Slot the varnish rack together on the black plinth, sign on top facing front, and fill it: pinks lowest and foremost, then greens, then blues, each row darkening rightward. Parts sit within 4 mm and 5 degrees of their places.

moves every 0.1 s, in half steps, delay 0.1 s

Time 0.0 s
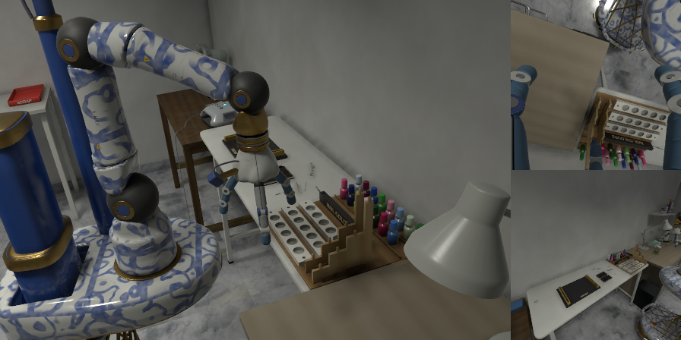C527 R492620440499600500489500599142t500418647i571541647m429541647e417534462

hold
R500494500
R500482500e500484500
R500468500e500466500
R500454500e500456500
R500448500e498456500
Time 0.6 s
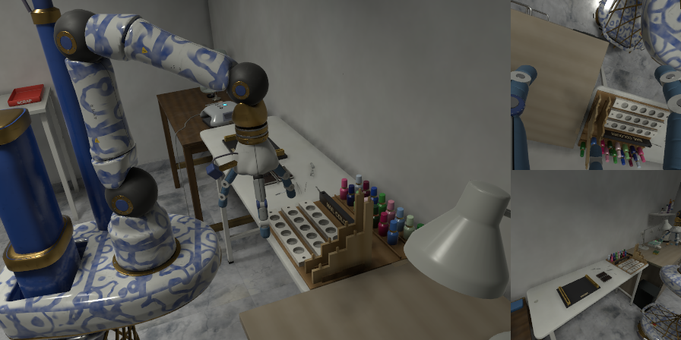C527 R492613440500600500489500599142t500418647i571541647m429541647e417528462

R500450500e498458500
R500458500e500458500
R500458500e500458500
R500458500e500458500
R500460500e500458500
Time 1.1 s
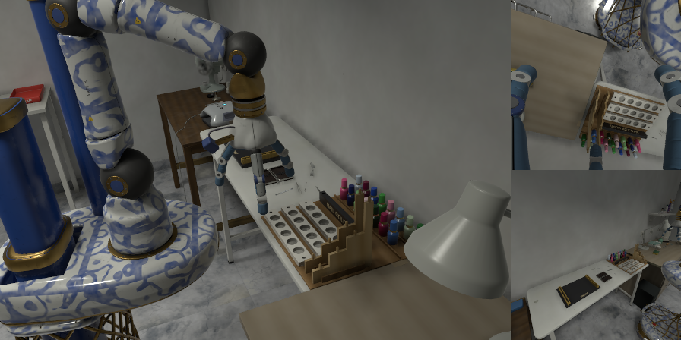C527 R492601440500600500489500599142t500418647i571541647m429541647e417517462

R500466500e502458500
R500478500e504464500
hold
hold
hold
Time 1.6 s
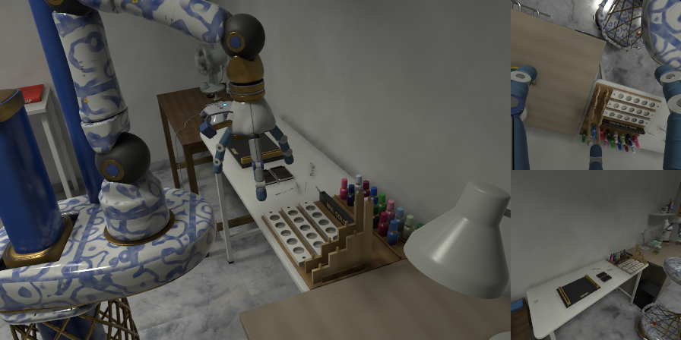C527 R492596440499600500489499599142t500418647i571541647m429541647e417510462

hold
hold
B500502501
B502508503
B504517506
B507526510
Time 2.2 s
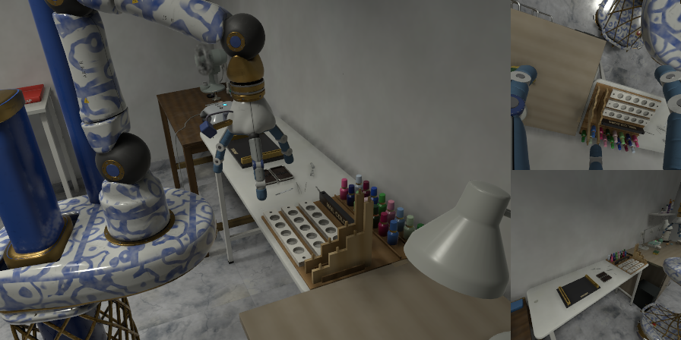C527 R492596442500600501488499599142t500418647i571541647m429541647e418510466

B509535514
B511542517
B512549519
B513554520
B513558522
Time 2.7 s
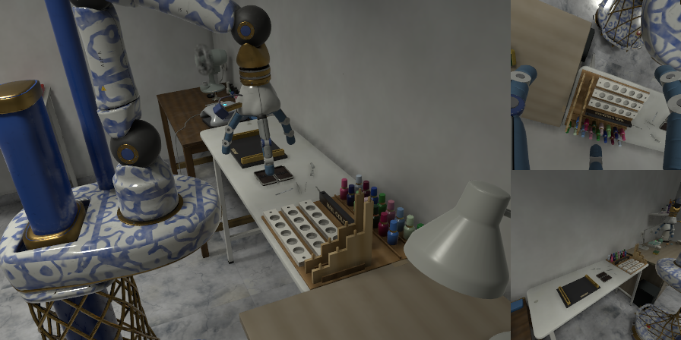C527 R496596470499600501482499598142t500418647i571541647m429541647e420510491

B514560523
B514560524
B514559523
B513557522
B512553520
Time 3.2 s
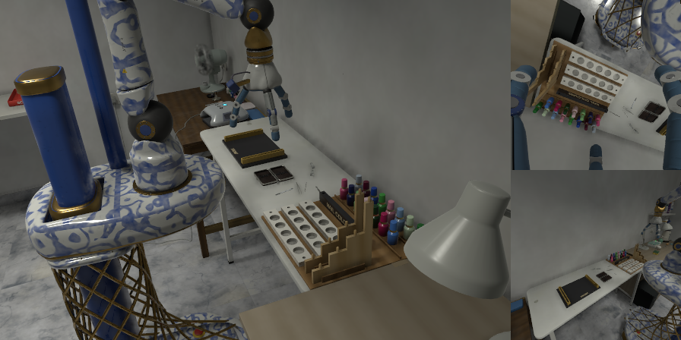C527 R497596510499600500474500597142t500418647i571541647m429541647e420510524

B511547518
B510539515
B508531512
B506523509
B504514506
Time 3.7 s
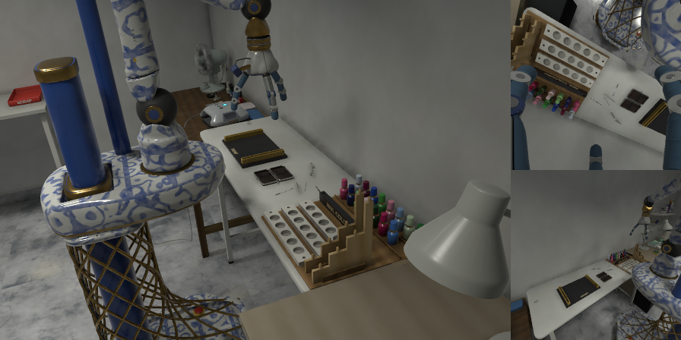C527 R497596538499600500468500595142t500418647i571541647m429541647e419510545

hold
hold
hold
R500500500
hold
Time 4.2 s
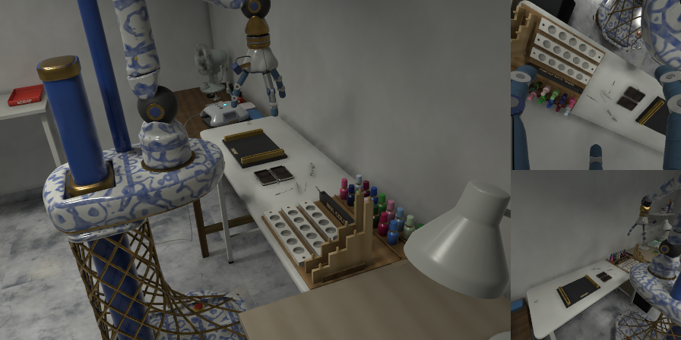C527 R497596540499600500468500595142t500418647i571541647m429541647e419510546

hold
hold
hold
R507510487500500498500t500504500i497498500m503498500
R518524471500500496500t500509500i492495500m508495500
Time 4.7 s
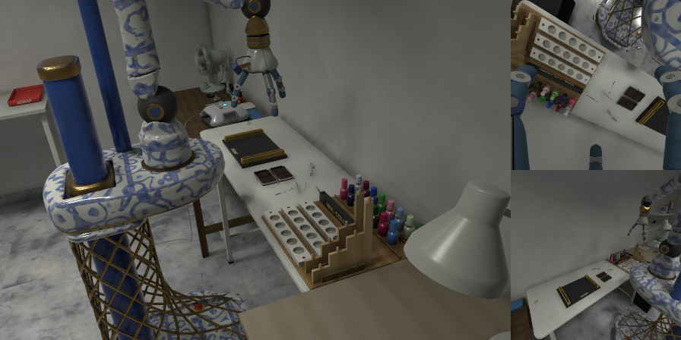C527 R497597539500600500468500595142t500419647i570540647m430540647e420510546

R530540454502500494500t500512500i490494500m510494500
R537552443503500492500t500510500i491495500m509495500
R541562431503500490500t500507500i491495500m509495500
R546566425503500488500t500506500i491495500m509495500
R548566423503500488500t500505500i491495500m509495500
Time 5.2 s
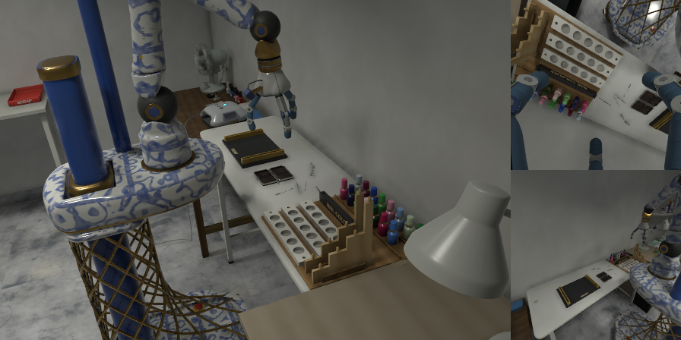C527 R508611524507600504468499595114t500434647i556532647m444532647e435511545

R548566423501500488500t500506500i491495500m509495500
R546568423501500486500t500507500i491495500m509495500
R546568423503500486500t500508500i490495500m510495500
R548568423503500488500t500508500i490494500m510494500
R548568423501500488500t500508500i490494500m510494500
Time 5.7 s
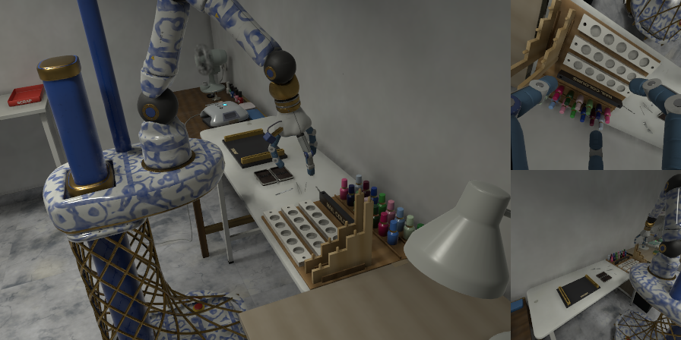C527 R521629504516598507467499594086t500445647i542524647m458524647e457518536

R548566423501500486500t500508500i490494500m510494500
R546564425503500486500t500508500i489494500m511494500e543546417
R541560433503502488500t500510500i489494500m511494500e523546410
R534552444501502490500t500512499i489493499m511493499e512542419
R527542466501500492500t500512499i490494499m510494499e507534440
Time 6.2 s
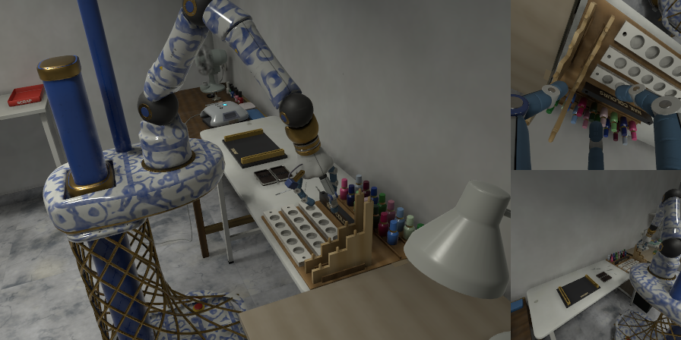C527 R531645487525596509468499595057t500456647i528517647m472517647e468528520

R519534483500500494500t500513500i495497500m505497500e505526458
R510520495t500512500i496498500m504498500e502514478
Rt500511500
Rt500507497i488493495m512493495
Rt500501500i499500500m501500500
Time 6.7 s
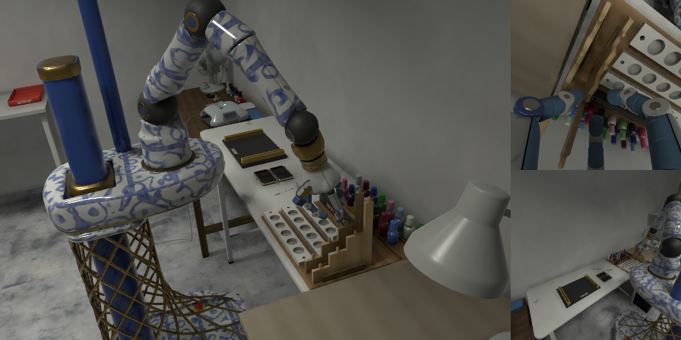C527 R535650484528596509467500595029t500476646i519511646m481511646e469534511

R502502500t500503499i496498498m504498498
R508512505502500500500t500499501i505503502m495503502
R515524509t500502499i498499499m502499499e506518480
R517534509502500500500t500500501i504502502m496502502e506524472
R515536507e508526473
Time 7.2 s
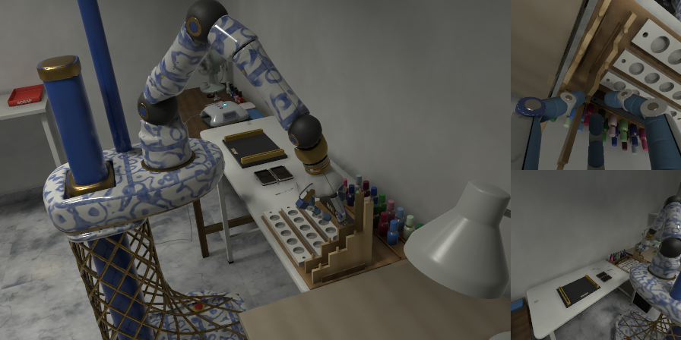C527 R538655485527596511467499595025t500477645i517510645m483510645e471537507

R513538507e508526475
R512536505e508526477
R508532503e508522481
R508524503e507518487
R504514502
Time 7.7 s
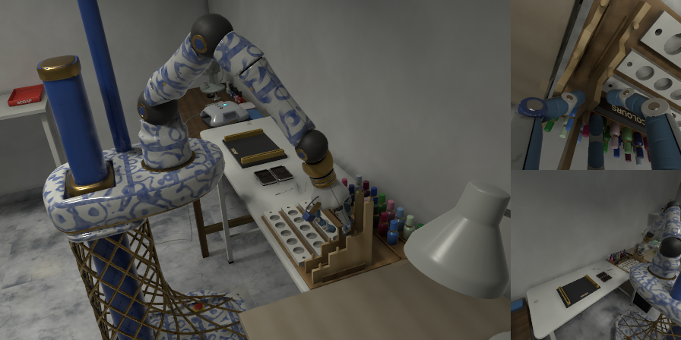C527 R540664486527596511467499595030t500477646i520512647m480512647e473544502

R502504500500502498500
hold
R500500500500500500500
Rt500502500i497498500m503498500
Rt500505500i495497500m505497500
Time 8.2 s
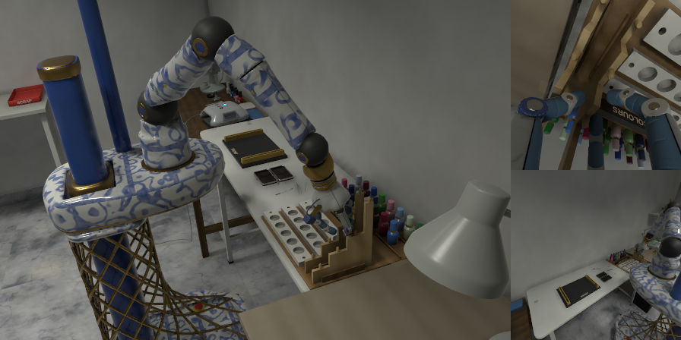C527 R541665486528595511468499595029t500477646i520511647m480511647e473544501

hold
Rt500505500i495497499m505497499
Rt500505500i495497500m505497500
Rt500505500i495497500m505497500
Rt500505500i496498500m504498500
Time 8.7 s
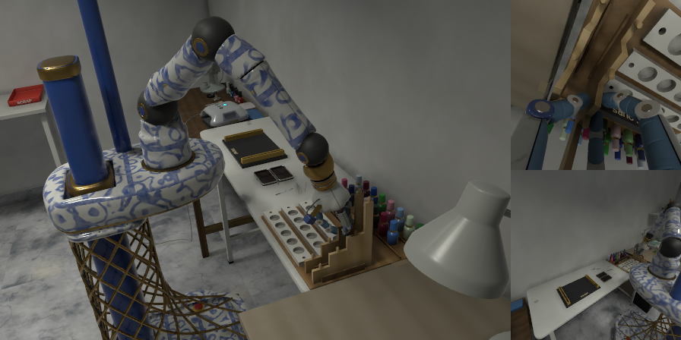C527 R541665486528595511468499595014t500485647i513507647m487507647e473544501

Rt500501500i498499499m502499499
Rt500512493i485491490m515491490
Rt500522486i474484479m527483479
R500496500t500528481i470481473m530481473
R500480500t500528480i474481475m526481475
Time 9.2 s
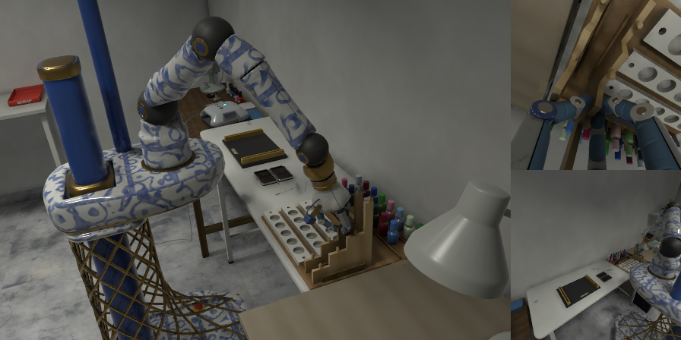C527 R541665486528595511468499595003t500487646i506505644m495505644e473544501

R498460506t500529480i473481475m526481475
R496446526i471481472m528481472
R494444552t500528481
R494460582
R490482602
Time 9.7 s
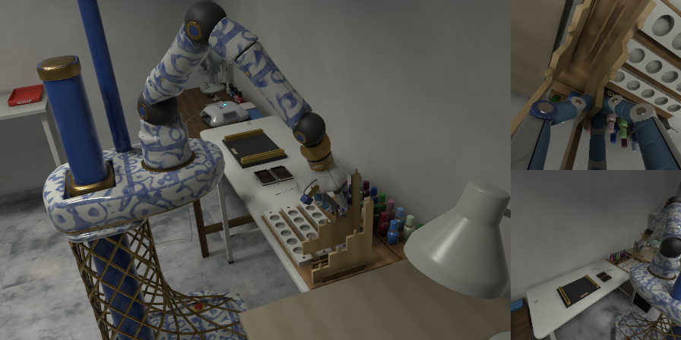C527 R540653497528595510468499595002t500488645i505506643m495506644e469534510

R487496611500500502500
R485498613
R485496613
R485496611
R483496611500500502500
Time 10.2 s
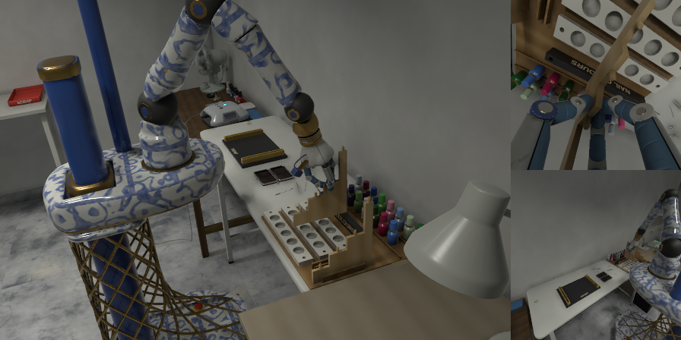C527 R535652526528596510468499595002t500488645i505506643m495506644e469527526

R481496613
R481496613500498502500
R479496611
R479496611500500502500e494490584
R477496611
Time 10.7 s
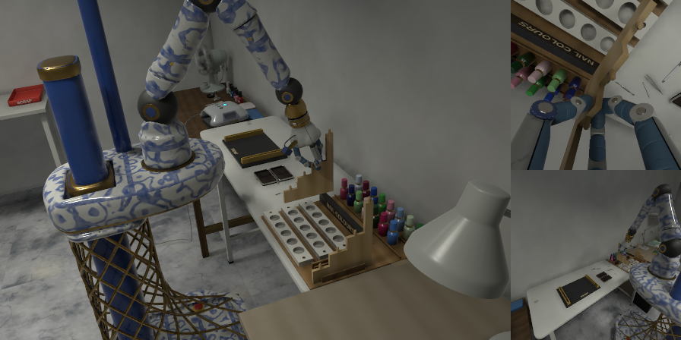C527 R530651556526596509468500595002t500488645i505506643m495506644e469523546

R475496612
R475496610
R475496612500498502500
R473496612
R471496610
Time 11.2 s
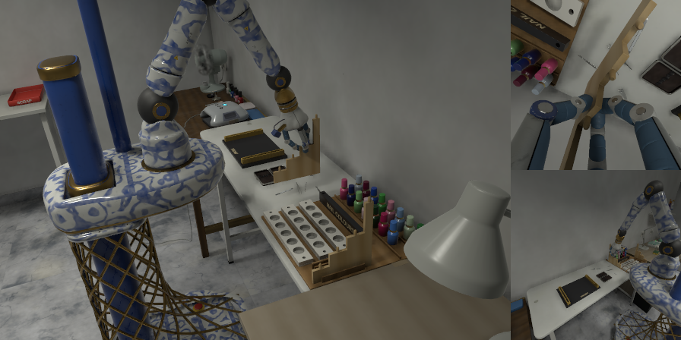C527 R523650586525596509468500595002t500488645i505506643m495506644e464523567

R469496610
R469496610
R469496610500500502500
R467496610e458518573
R466496608e456520571
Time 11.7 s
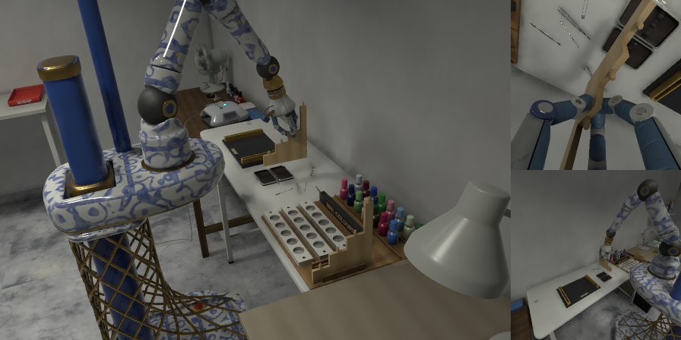C527 R516650612524597508468500595002t500488645i505506643m495506644e457525582

R463496610500500500500e461522561
R464496608e466524554
R464496606e468526552
R462496605500498502500e470530550
R462496605e472534548
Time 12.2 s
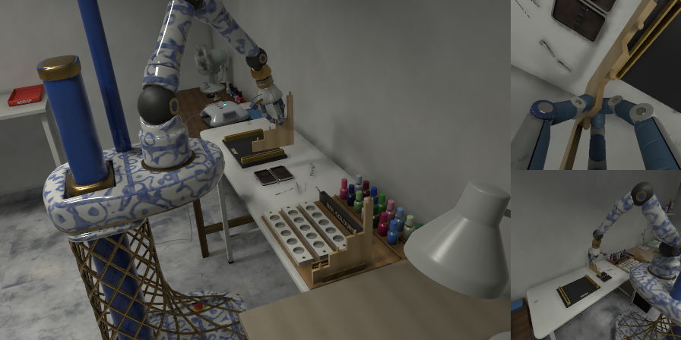C527 R505649644524597507468501595002t500488645i505506643m495506644e444532601

R462496605500500500500e472536546
R460496605500500500500
R458496603
R458496603
R458496603500500502500
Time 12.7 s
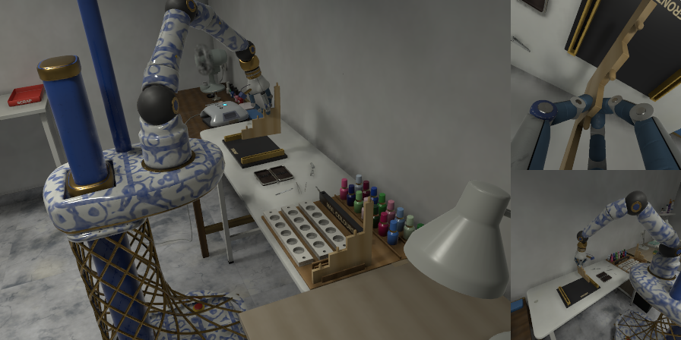C527 R494648672523597506468502595002t500488645i505506643m495506644e438543614

R456496603
R456498603
R454496601
R456498599
R461506587
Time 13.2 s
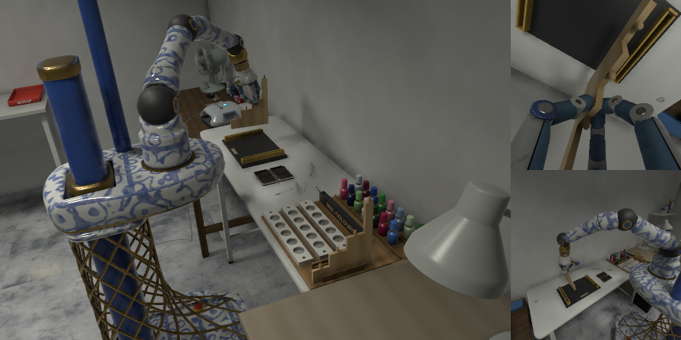C527 R482647699523597505468502595002t500488645i505506643m495506644e436562625

R471518568500500500500
R483528539
R495532516
R498520504
R500506502
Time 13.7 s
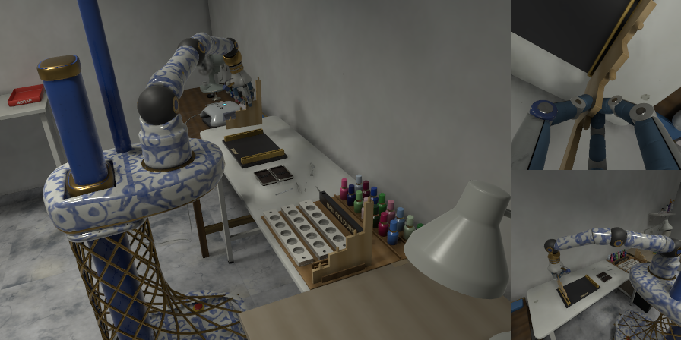C527 R477654708523597505468503595002t500488645i505506643m495506644e439578629

hold
hold
R494504496502500500500
R487512489504500500500
R485512487
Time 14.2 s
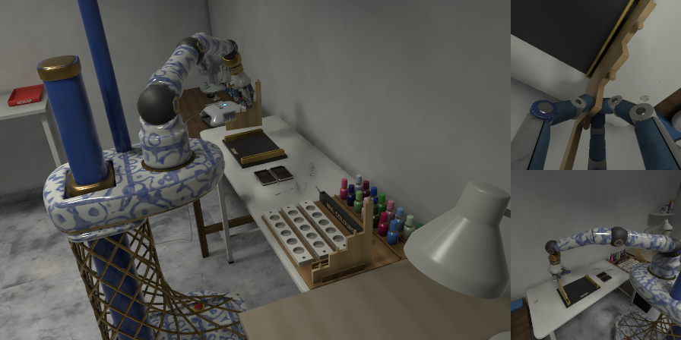C527 R476655708522597506468501595002t500488645i505506643m495506644e437575629

R489512487502500498500e474478496
R495516492502500498500
R498518496
R504512500
R508508503
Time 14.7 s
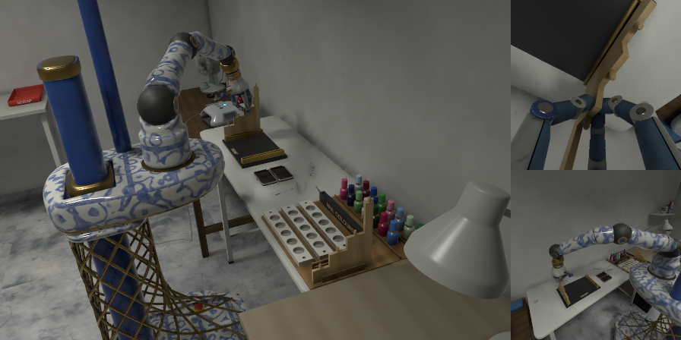C527 R475659706523597508468500595002t500488645i505506643m495506644e434573629

R502510500500500498500
R496514498502500496500
R492516497502500494500
R492514497503500492500
R494512498
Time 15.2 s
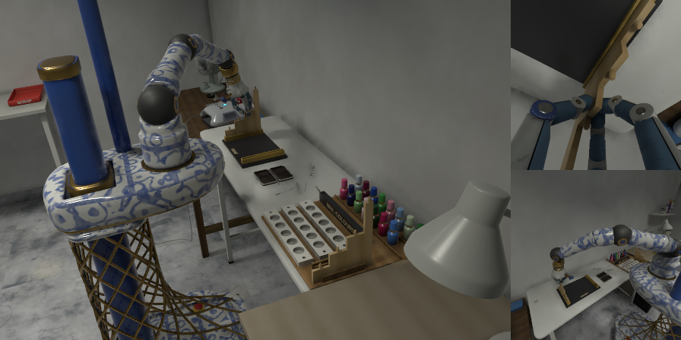C527 R475663706526596509468500595002t500488645i505506643m495506643e432573629

hold
R500502500
hold
hold
R498500498
hold
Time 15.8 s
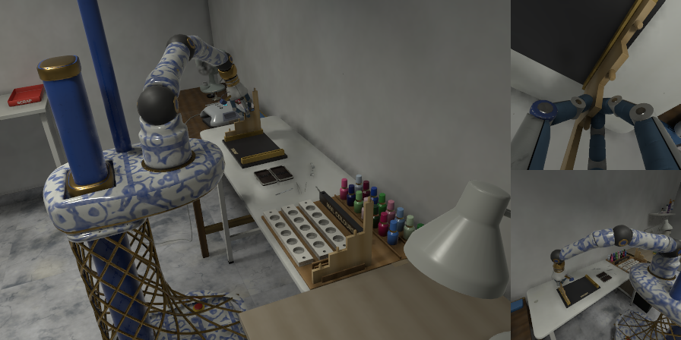C527 R474664706528596509468500595002t500488645i505506643m495506644e430574630

hold
Rt500522487i478485481m523485481
Rt500508497i492494495m509494495
Rt500499500i501500500m499500500
Rt500499500i501501500m499501500
Rt500499499i501501499m499501499
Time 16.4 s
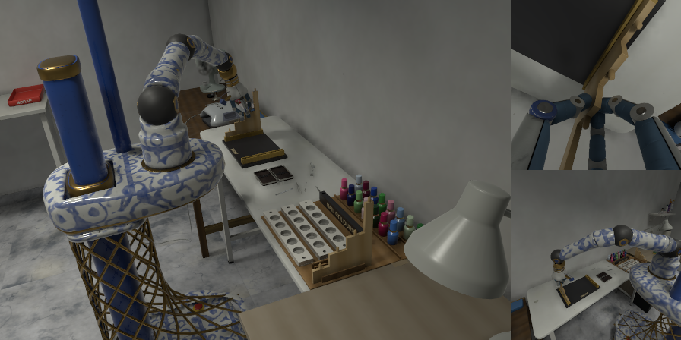C527 R474664706528596509468500595007t500485646i507507644m493507645e430573630

Rt500499499i501501499m499501499
Rt500495499i506503500m494503500
Rt500489500i511505502m489505502
Ri512504503m488504503
Rt500495501i509503502m491503502
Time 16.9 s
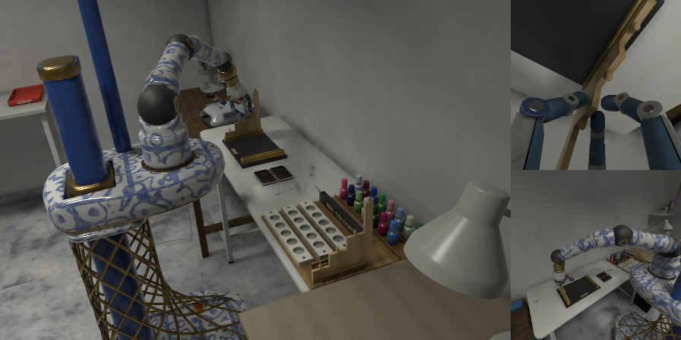C527 R474664706528596509468500595026t500476646i516511645m484511645e430573630

Ri506502501
hold
R500496500m498500500
R496482498m499500500
R490464493
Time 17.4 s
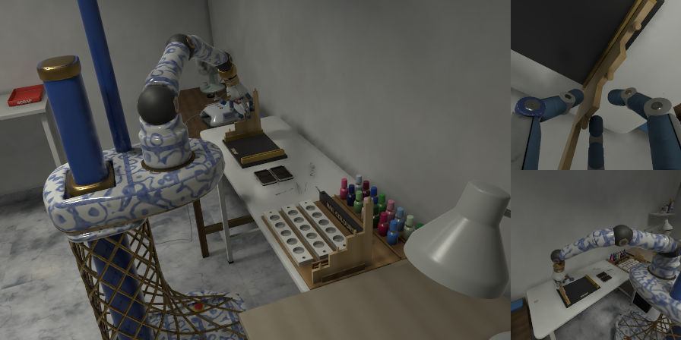C527 R474663705528596509468500595034t500475646i521513646m479512646e430572629

R492452473
R498450448
R510466421
R522486401
R526498392e495428460
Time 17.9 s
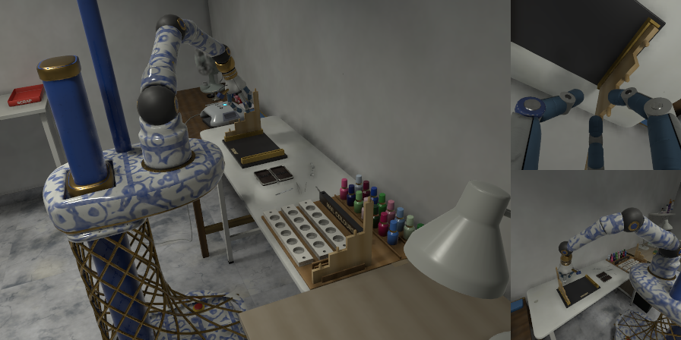C527 R475653690528596510468499595034t500475646i521513646m479512646e426552621

R529500390e501438460
R528500392e509444459
R530500392e517448457
R530500392e519452457
R531500390e523458458
